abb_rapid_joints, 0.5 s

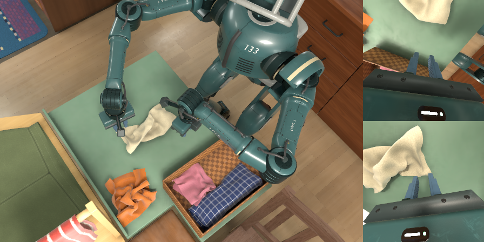R joints 95 16 -102 67 -81 82 -32, 558 -79 38, -1 0 -100, 99 -14 -1, 25. L joints 96 34 -87 112 98 -94 1, 395 97 111, -1 -1 -100, -97 -23 1, 26. Torso joints 248. Base. Camera 734 437 1212, -28 -31 -91, -79 61 4
T_ROB_R: MoveAbsJ [95.1,15.6,-102.4,66.7,-80.9,82.2,-31.8], vmax, fine, tool0;
T_ROB_R: g_MoveTo 25.4;
T_ROB_L: MoveAbsJ [96.2,34.1,-86.7,111.9,97.8,-94.2,1.3], vmax, fine, tool0;
T_ROB_L: g_MoveTo 25.7;
Set_torso [247.9];
Set_base [0.0,0.0,0.0];

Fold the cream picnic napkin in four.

T_ROB_R: MoveAbsJ [94.5,14.7,-102.5,66.3,-81.4,81.7,-34.3], vmax, fine, tool0;
T_ROB_L: MoveAbsJ [96.0,35.1,-86.5,112.3,97.6,-94.3,-1.9], vmax, fine, tool0;
